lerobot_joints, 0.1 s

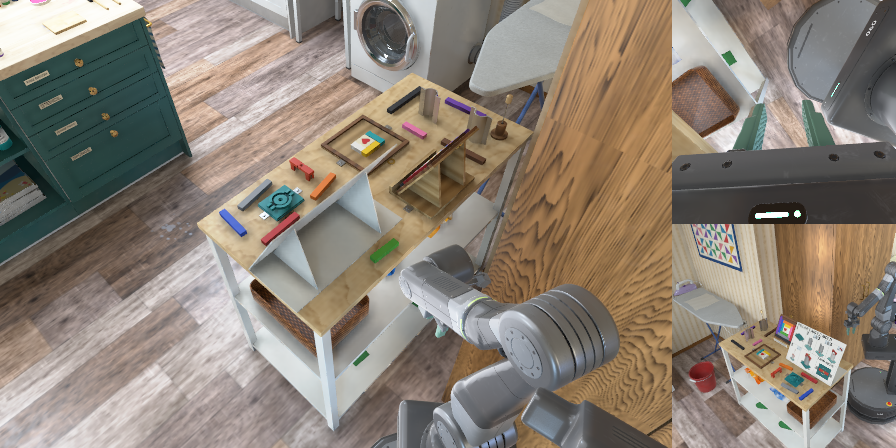R joints -30 3 123 0 54 95, 294 60 931, 0 0 -100, -90 -44 0, 38. Torso joints 393. Base. Camera -252 197 1949, 62 9 -78, 10 -99 -4
{"j1.pos": -30.4, "j2.pos": 2.6, "j3.pos": 123.0, "j4.pos": -0.2, "j5.pos": 54.5, "j6.pos": 94.5, "grip.pos": 35, "t1.pos": 392.9, "forward.pos": 0.0, "left.pos": 0.0, "turn_left.pos": 0.0}

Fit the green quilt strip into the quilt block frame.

{"j1.pos": -30.5, "j2.pos": 2.7, "j3.pos": 123.0, "j4.pos": -0.2, "j5.pos": 54.5, "j6.pos": 94.5, "grip.pos": 35, "t1.pos": 392.9, "forward.pos": 12.8, "left.pos": -21.1, "turn_left.pos": 2.1}
